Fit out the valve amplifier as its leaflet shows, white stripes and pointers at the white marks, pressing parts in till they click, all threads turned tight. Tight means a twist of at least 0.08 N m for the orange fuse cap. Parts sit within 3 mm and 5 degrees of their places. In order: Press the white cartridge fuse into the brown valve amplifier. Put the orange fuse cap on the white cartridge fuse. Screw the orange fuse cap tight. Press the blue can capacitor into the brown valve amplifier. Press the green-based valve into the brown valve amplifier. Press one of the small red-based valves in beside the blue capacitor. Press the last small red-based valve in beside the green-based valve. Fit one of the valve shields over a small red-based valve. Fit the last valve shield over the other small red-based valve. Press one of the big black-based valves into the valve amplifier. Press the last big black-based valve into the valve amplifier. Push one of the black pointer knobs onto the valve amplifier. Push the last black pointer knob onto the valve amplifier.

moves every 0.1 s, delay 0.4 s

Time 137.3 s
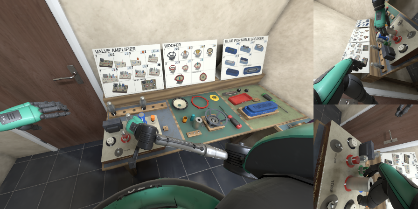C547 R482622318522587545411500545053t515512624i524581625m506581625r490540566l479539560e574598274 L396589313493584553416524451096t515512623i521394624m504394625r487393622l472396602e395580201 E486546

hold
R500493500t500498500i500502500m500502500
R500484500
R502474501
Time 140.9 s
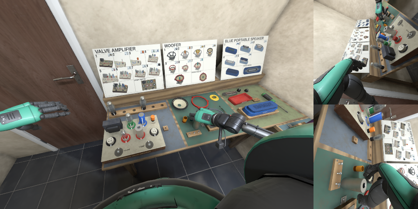C547 R567631339525583550410501544047t515518624i524580625m506580625r490540566l479539559e624558243 L396589313493584553416524451096t515512623i521394624m504394625r487393622l472396602e395580201 E486546

hold
hold
Re496509493
Re491519486
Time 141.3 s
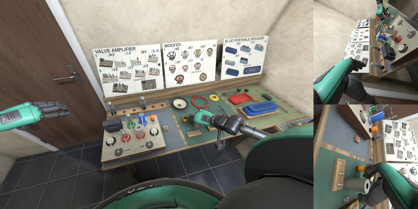C547 R567633338525583550410501544047t515516625i524578625m506578626r490540566l479539560e623560243 L396589313493584553416524451096t515512623i521394624m504394625r487393622l472396602e395580201 E486546

Re487524482
R500499500e485525482
Re482527482
Re480528482
R500500500t500504500i500497500m500496500e479525484
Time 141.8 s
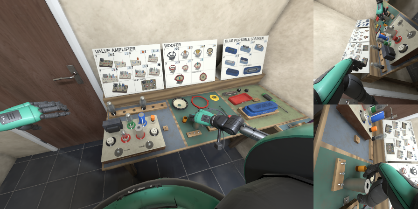C547 R567633338525583550410501544048t515515625i524578625m506578626r490540566l479539560e622563240 L396589312493584553416524451096t515512623i521394624m504394625r487393622l472396602e395580201 E486546

Rt500509500i500491500m500494500e486515491
Rt500505500i500495500
R501500500t500505500i500495500m500494500
Rt500501500i500499500m500499500
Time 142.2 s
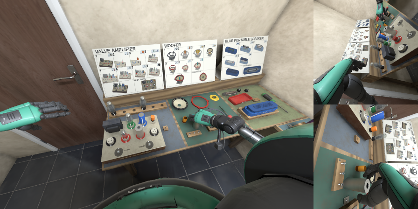C547 R567633339525583550410501544048t515515625i524578625m506578626r490540566l479539560e615574233 L396589312493584553416524451096t515512623i521394624m504394625r487393622l472396602e395580201 E486546

Rt501513497i499493499m500495498r500500498l500500498
Rt502525493i499488497m500490496r500500497l500500497
Rt503530490i498485496m500487495r500500497
R500498500t502528491r500500497l501500497
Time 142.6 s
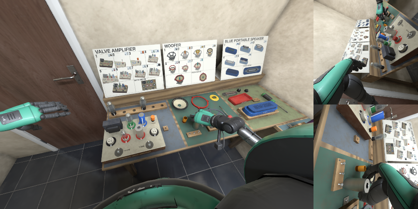C547 R567633339525583550410500544036t515521625i524572626m506572626r490540567l479539560e611578231 L396589313493584553416524451096t515512623i521394624m504394625r487393622l472396602e395580201 E486546

R500492500t503529491i498483496m499485495r500500497
R499483500r500500497l501501498
R498472500r500500497l500500498
R497464501t503528491m500487496l500500498
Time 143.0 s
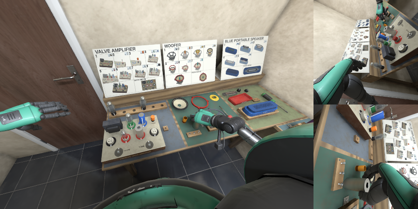C547 R567633339525583550410501544032t515524624i524571625m506571625r490540564l479539557e611578231 L396589313493584553416524451096t515512623i521394624m504394625r487393622l472396602e395580201 E486546

R493456503499500500500t502526492i499485496m500488496r500501497l500500498
R487451504t502524493i499486496m500489496l500501498
R479451506499500500500t502522494i498487497m500490497
R470457508499500501500t502521494i498488497r499501499l500501499
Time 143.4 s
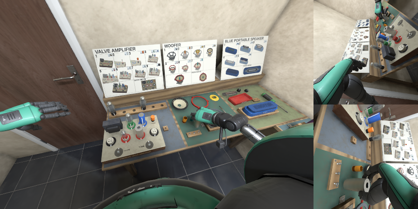C547 R566626339525583550410500544032t515523624i524571626m506570625r490540560l479540554e612577231 L396589313493584553416524451096t515512623i521394624m504394625r487393622l472396602e395580201 E486546

R460468509m499491497l500501499
R453477509t502520495r500501499e497501552
R449486508499500500500t502522494m500490497r500501499l500501500e492501555
R447492505499500501500t502524493i499486496m500489496r500502499l500501500
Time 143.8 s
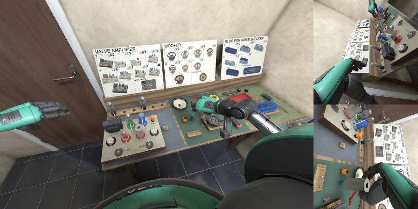C547 R561607340525584549410501544032t515523624i524571626m506570625r491541557l479540552e615574237 L396589313493584553416524451096t515512623i521394624m504394625r487393622l472396602e395580201 E486546

R446496502t502525492
R444497498499499502500
R444496494
R444495492t503527492i498486496m499488496
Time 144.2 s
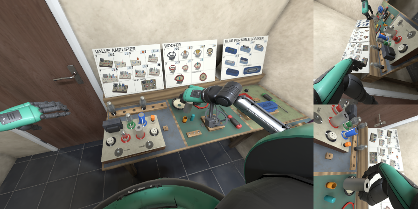C547 R543597344525584548410501544032t515523624i524571626m506570625r490542556l478541551e614574258 L396589312493584553416524451096t515512623i521394624m504394625r487393622l472396602e395580201 E486546

R445496489i497485496
R447496486499500501500t504528491m500487496
R449496482i498485496m500488496
R449496479499499501500
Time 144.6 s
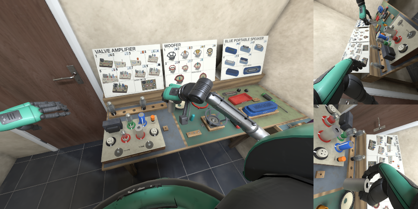C547 R521596344524585547410501545032t515523624i525570625m506570625r490543556l478542551e599583275 L396589313493584553416524451096t515512623i521394624m504394625r487393622l472396602e395580201 E486546

R451497476499499501500t502527492
R453497474
R454497471499500501500
R456498469t502526492i498486496m500489496e460500505
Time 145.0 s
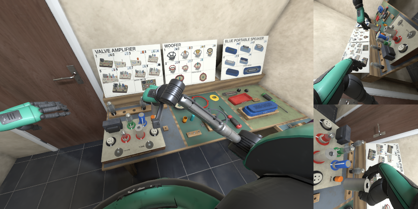C547 R498594339524586546411501545032t515523624i523570625m506570625r490543556l478542551e579590284 L396589313493585553416524451096t515512623i521394624m504394625r487393622l472396602e395580201 E486546

R460501468499500501500e466496506
R465504470t502525493i499486497e471497502
R472507475
R480510481
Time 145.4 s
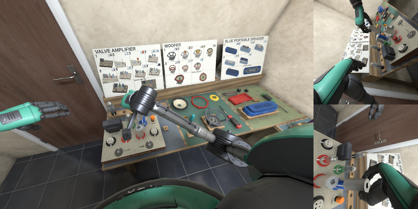C547 R478593328523586545410501544032t515523624i524570625m506570625r490543556l478542551e560593287 L396589313493584553416524451096t515512623i521394624m504394625r487393622l472396602e395580201 E486546

R490511489
R497510496t503523494i498488497m499491497
R500507500499500501500t503522494
Rt502521494
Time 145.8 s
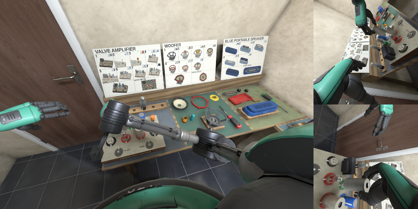C547 R463595316522587544410500544032t515523624i524570626m506570625r490543556l478542551e548592288 L396589313493584553416524451096t515512623i521394624m504394625r487393622l472396602e395580201 E486546

Rm500492497
Rt502524494i498487497m500490497
Rt503527492i498485496m500489496
R502499500502500499500t503528492m500488496
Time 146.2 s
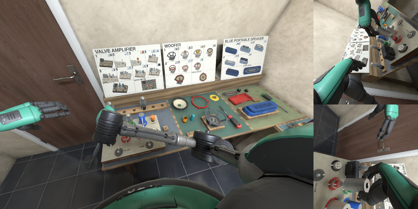C547 R460599313522587544410500544032t515523624i524570626m506570625r490543556l478542551e547593286 L396589313493584553416524451096t515512623i521394624m504394625r487393622l472396602e395580201 E486546

R503500500504500498500m500489496
R502504500t502527492
R501510500
R500520500t502525493i499486496m500490497
R500527501
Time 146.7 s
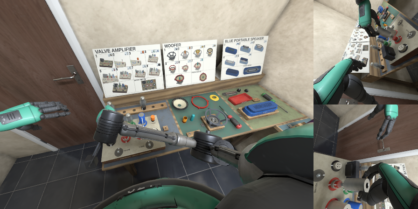C547 R461599313522587544410500544032t515523624i523570626m506570625r490543556l478542551e547593286 L396589313493584553416524451096t515512623i521394624m504394625r487393622l472396602e395580201 E486546

R500529501t502524494
R500526500t502523494i498487497
R500519499m499491497
R500512500t503523494i498488497
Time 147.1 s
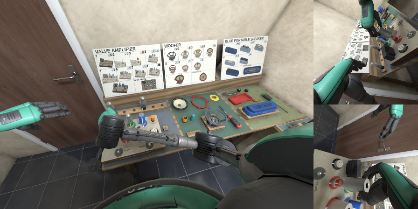C547 R461603313523585547410500544032t515523624i524570626m506570625r490543556l478542551e549594286 L396589313493584553416524451096t515512623i521394624m504394625r487393622l472396602e395580201 E486546

R500509500t503522494
R500508500
hold
R500502500t502523494i498487497
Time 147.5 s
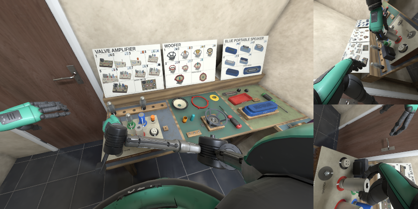C547 R461614313523585547410500544032t515523624i524570625m506570625r490543556l478542551e552596283 L396589313493584553416524451096t515512623i521394624m504394625r487393622l472396602e395580201 E486546

Rt502524493m500490497
hold
Rt503531490i499483495m500487495
Rt505545479i498475491m499479491
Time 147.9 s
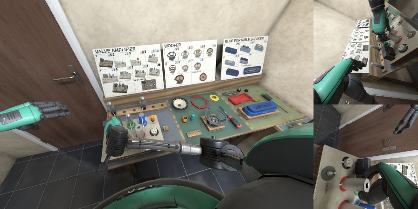C547 R461617313523585547410500544032t515523624i524571625m506570625r490543556l478542551e553596282 L396589313493584553416524451096t515512623i521394624m504394625r487393622l472396602e395580201 E486546

R500501500t506547477i497474490m499478490
R500507500t506548477i496472490m499477490
R500512500m500477490
R500513500
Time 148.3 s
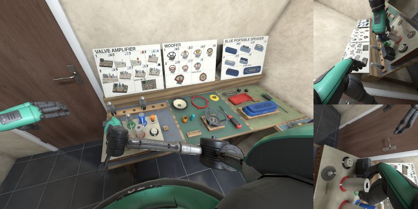C547 R461617313523585547410500544032t515523624i524570625m506570625r490543556l478542551e553596282 L396589313493584553416524451096t515512623i521394624m504394625r487393622l472396602e395580201 E486546

R501513500
R501513501
Rt509548476i498474491m500477490
hold
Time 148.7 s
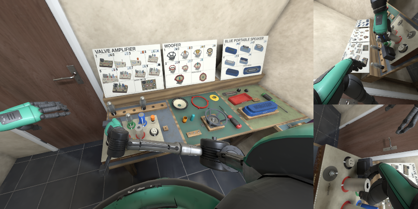C547 R461619314523585547410500544031t513524624i523570625m505569625r490543556l478542551e554597282 L396589313493584553416524451096t515512623i521394624m504394625r487393622l472396602e394580202 E486546

hold
R501505501t507537487i498482495m501484494
R501500501t502512498i499495499m501495499
R501500501t500499500i500501500m500501500
R501501501500500499500i500501500
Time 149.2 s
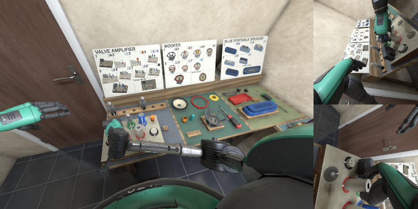C547 R460620314522585548410498544030t511523624i524569625m504568624r490543556l478542551e554597281 L395589313493584553416524451096t515512623i521394624m504394625r487393622l472396602e394580202 E486546

Rt499499500i500502500m499502500
Ri500502500m500502500
Rt501494499i499506500m500506500r500499502l500499501
Rt503491499i500511499m501512500r500497503l501498503
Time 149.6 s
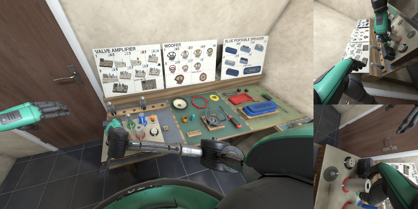C547 R461620313523585547410500544033t512521625i524570625m505569625r490543556l478542551e554597281 L396589312493584553416524451096t515512623i521394624m504394625r487393622l472396602e395580201 E486546

Rt503493500i500509500m501509501r500498507l501498506
Ri500503500m501504500l500500504
R500497500t501498500i500502500m501502500r500500503l500499502
R500490500t501494500i500505500m501506500r500500502l500500502e498497505
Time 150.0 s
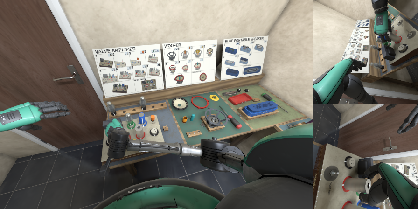C547 R461620313523585547410500544039t511518624i524574626m504573625r490543556l478542551e554597281 L396589313493584553416524451096t515512623i521394624m504394625r487393622l472396602e395580201 E486546

R500481500499501501500t501495500r500500502e496496507
R501473502497502502500r500500502
R503468509495503503500r500500502l500500501
R507467522493504505500i500501500
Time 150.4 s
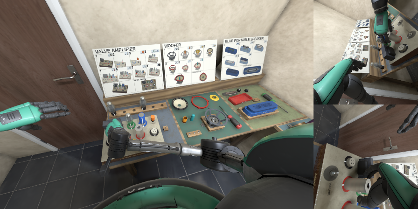C547 R461620314523585547410500544055t514511624i524582625m506582625r490541563l478540556e554597281 L396589313493584553416524451096t515512623i521394624m504394625r487393622l472396602e395580201 E486546

R511475534491505505500
R514488544491505505500l501499501
R515499548491505506500
R515505549491505506500
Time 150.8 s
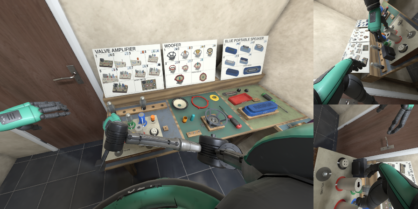C547 R462610315522587543412499547065t515507624i524587625m506587625r490541565l478540558e552595284 L396589313493584553416524451096t515512623i521394624m504394625r487393622l472396602e395580201 E486546

R515507549491505506500
R515507549492505506500
R516507549492505506500
R516507549492505506500
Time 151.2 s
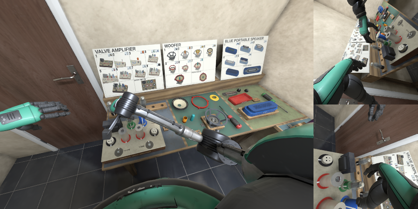C547 R467604331518594530415499553066t515506624i524587625m506587625r490541566l479539559e554593288 L396589313493584553416524451096t515512623i521394624m504394625r487393622l472396602e395580201 E486546

R515507548492505506500
R514506545492505506500
R513506540493504506500
R510507533494503505500
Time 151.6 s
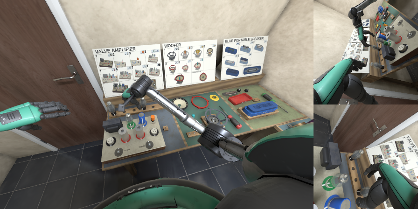C547 R473607351512598517419499559066t515506624i524587625m506587625r490541566l479539560e556590292 L396589313493584553416524451096t515512623i521394624m504394625r487393622l472396602e395580201 E486546

R508509523496503503500
R504510512
R502508505500501501500
hold
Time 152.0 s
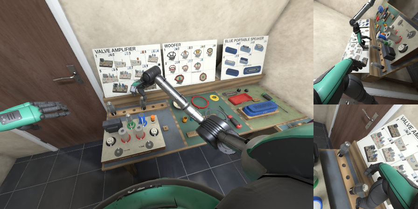C547 R479610369504600504424500565066t515506624i524587625m506587625r490541566l479539560e554585297 L396589312493584553416524451096t515512623i521394624m504394625r487393622l472396602e395580201 E486546

R500501499500500500500
R500500499
hold
R500503500t500505500i500495500m500496500
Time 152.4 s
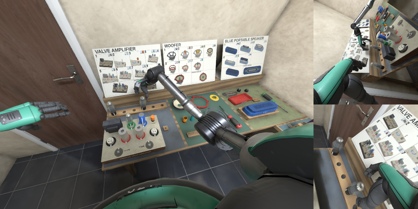C547 R481614375501600500425501567066t515506624i524587625m506587625r490541566l479539560e553583299 L396589312493584553416524451096t515512623i521394624m504394625r487393622l472396602e395580201 E486546

R500509500t501510500m500495499r500500499e506498503
R499516500t500501500i500499500m500499500r500499500e509498503
R500522500t500506500i500496500m500497500e505501500
R500524499t500498500i500499500m500499500
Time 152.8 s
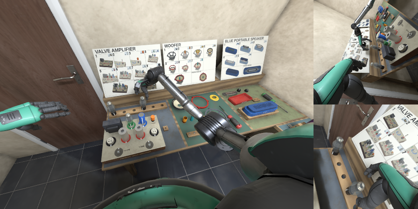C547 R481614375501600500425501567066t515506624i524587625m506587625r490541566l479539560e553583299 L396589313493584553416524451096t515512623i521394624m504394625r487393622l472396602e395580201 E486546

R500522500t500499500m500499500
R500517500
R500512500i500501500
R500507500
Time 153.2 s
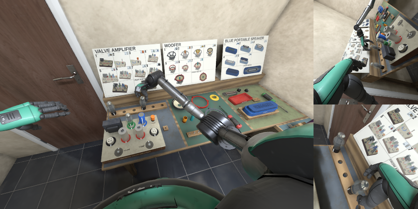C547 R481622375501600500425501567054t515513624i524582625m506583625r490540566l479539560e555583299 L396588312493584553416524451096t515512623i521394624m504394625r487393622l472396602e395580201 E486546

hold
hold
hold
hold
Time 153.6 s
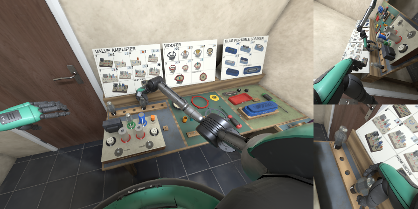C547 R481628375501600500425501567056t515511624i524582625m506583625r490540566l479539560e554584298 L396588312493584553416524451096t515512623i521394624m504394625r487393622l472396602e395580201 E486546

Rt500502500i500498500m500498500
Rt500507500i500493500m500493500
R500500499t500502500i500499500m500499500
Rt500511499i499495500m500496499r500501499l500500499
Rt500502500i500496500m500496500r500501500l500501500
R501499500t500504500i500495500l500500501
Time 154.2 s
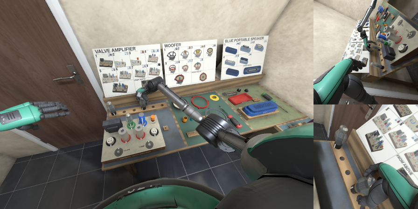C547 R481629375501600500425501567054t515512624i524581625m506581625r490540566l479539560e554584298 L396589312493584553416524451096t515512623i521394624m504394625r487393622l472396602e395580201 E486546

Rt500504500i500498500m500499500l500500501
Rt501518497i499494499m500495499r500500498l500500498
Rt502528493i499488498m500490497r500500497l501500497
Rt503529491i499486497m500487496
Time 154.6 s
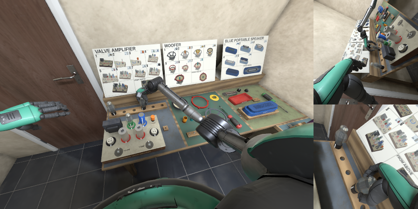C547 R481629375501600500425501567044t515518624i524576625m506577625r490541566l479539559e554585297 L396589312493584553416524451096t515512623i521394624m504394625r487393622l472396602e395580201 E486546

Rt503530491i498483496m500485495r500500497l501501497
R500494500r500500497
R500486500r500500497l500500498
R501475499500498500500m499485496r500500497l500500498
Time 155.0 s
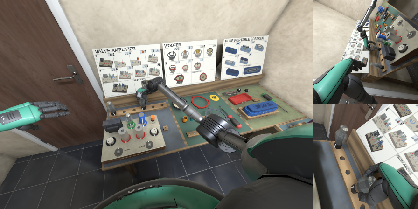C547 R481629375501600500425501567040t515521624i524576626m506577625r490541564l479539558e555585297 L396589312493584553416524451096t515512623i521394624m504394625r487393622l472396602e395580201 E486546

R503468497500494500500
R510463492500491500500t503528492i499484497m500486497r500501497l500501498
R518461484500489500500
R526469474500488500500t502527492i499485497m500487496l500501498
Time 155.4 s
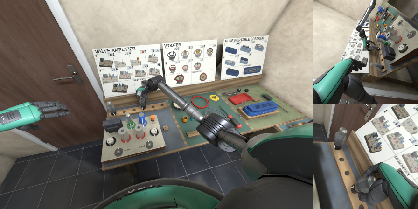C547 R481625375501600500425501566040t515521624i524576625m506576625r490541560l479540555e555584298 L396589312493584553416524451096t515512623i521394624m504394625r487393622l472396602e395580201 E486546

R530479466499488500500t502525493i498486497m500488496r499501499
R530486460499488499500t501524494i498487498m500489497r499501499l500501499
R527487457499488499500t501523494
R521488454499487500500r500501499
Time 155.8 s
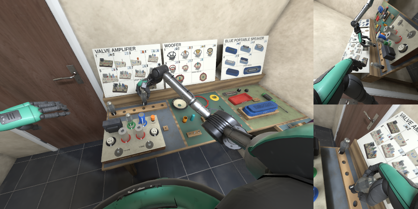C547 R486610370501600501417500556040t516521624i524576625m506576625r491541557l479541552e560582299 L396589312493584553416524451096t515512623i521394624m504394625r487393622l472396602e395580201 E486546

R517488452499487500500t501522494i498488498
R512489450499488499500
R507491449498488499500
R502499452498488500500t502525493i499486497
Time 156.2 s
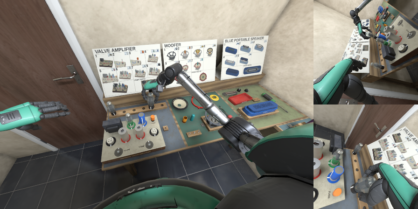C547 R497604354501600501409500541040t515520624i524576626m506576625r490542556l478542551e574584294 L396588312493584553416524451096t515512623i521394624m504394625r487393622l472396602e394580201 E486546

R498509458499489500500t502526493m500488496
R497519471499491500500
R498524484499493500500
R499521494499495500500
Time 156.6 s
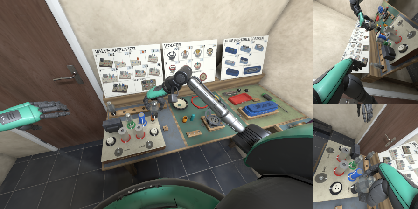C547 R501599334501600501403501525040t515520624i524576626m506576625r490543556l478542551e585586287 L396588312493584553416524451096t515512623i521394624m504394625r487393622l472396602e394580201 E486546

R500515498t502527492
R500508499
hold
hold
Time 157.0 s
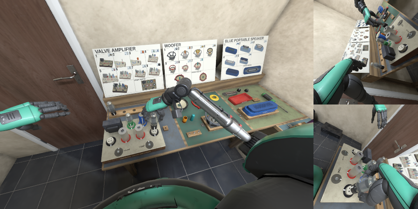C547 R500607323501600500401501513040t515520624i524575625m506575625r490543556l478542551e589588281 L396588313493584553416524451096t515512623i521394624m504394625r487393622l472396602e395580201 E486546

R500499500
R500499501500499500500
R501500501500498500500
R501502501500498500500
R501504501
